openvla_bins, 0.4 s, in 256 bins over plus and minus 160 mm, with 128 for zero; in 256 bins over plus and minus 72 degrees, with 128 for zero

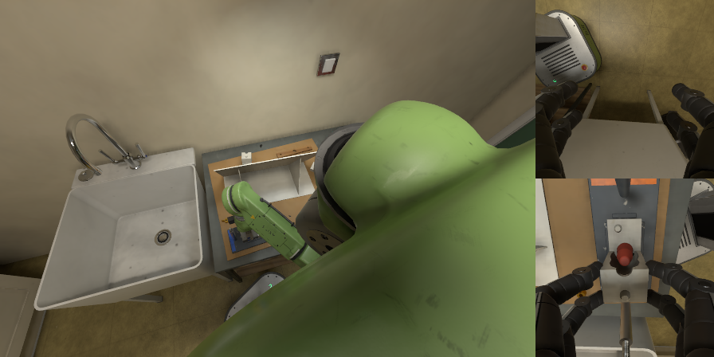R -77 187 748, 0 53 85, 32 80 -51, 42, tips 18 -29 146, 18 29 146, -18 29 146, -18 -29 146. L -395 605 419, 0 54 84, -95 27 -17, 101, tips 18 58 147, 18 -58 147, -18 -58 147, -18 59 147. Base. Camera 842, 0 -54 -84

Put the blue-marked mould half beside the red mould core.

128 128 128 128 128 128 118 128 101 134 128 162 138 128 162 138 128 93 138 128 128 128 128 128 128 204 128 128 128 128 128 128 128 128 128 128 128 128 128 128 128
